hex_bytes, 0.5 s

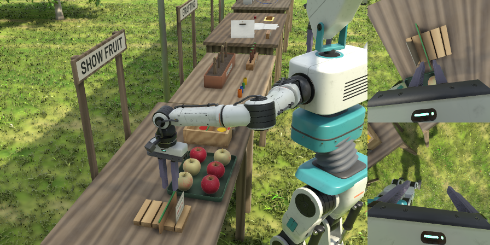R 624 600 1928, 0 100 0, 82 0 57, 128. L -83 819 1159, 1 100 0, -90 1 43, 28. Base. Camera 926, -2 45 89, 100 4 0

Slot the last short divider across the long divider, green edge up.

800800800800800800000B0B774804806808644C86800800800
